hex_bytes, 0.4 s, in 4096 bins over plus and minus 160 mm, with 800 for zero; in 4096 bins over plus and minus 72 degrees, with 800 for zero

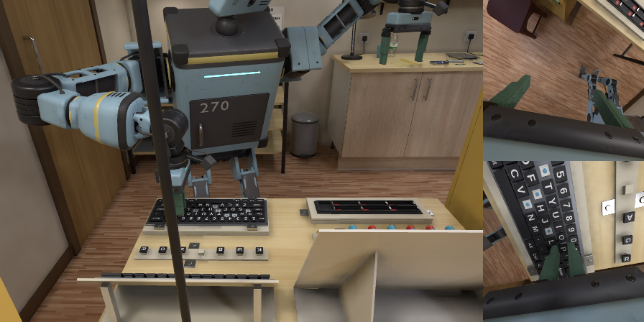R -160 461 659, 0 100 0, -3 0 -100, 16. L 457 175 969, 0 100 0, -96 0 -27, 110. Base. Camera 1357, -1 46 89, 100 2 0

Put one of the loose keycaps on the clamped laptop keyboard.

7F080182E800800800E1C800800800800800800000800800800
